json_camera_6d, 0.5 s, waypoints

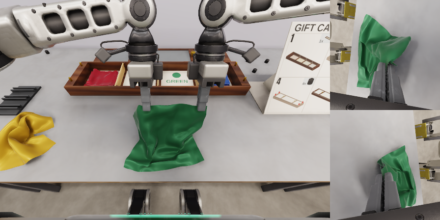R 100 -12 357, 0 86 52, 0 52 -86, 2. L -51 -12 358, 0 86 51, 0 -51 86, 2. Base. Head 0 52. Camera 408, 0 -61 -79
{"right": {"position": [0.100, -0.012, 0.357], "rotation": [1.000, 0.002, 0.005, 0.004, 0.516, -0.857], "gripper": 0.002}, "left": {"position": [-0.051, -0.012, 0.358], "rotation": [-1.000, -0.001, -0.002, -0.002, -0.514, 0.858], "gripper": 0.002}, "base": [0.000, 0.000, 0.000], "head": [0.000, 0.909]}

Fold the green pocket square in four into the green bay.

{"right": {"position": [0.101, -0.020, 0.419], "rotation": [1.000, 0.001, 0.006, 0.005, 0.526, -0.851], "gripper": 0.001}, "left": {"position": [-0.048, -0.020, 0.420], "rotation": [-1.000, 0.000, -0.002, -0.002, -0.523, 0.852], "gripper": 0.002}, "base": [0.000, 0.000, 0.000], "head": [0.000, 0.909]}
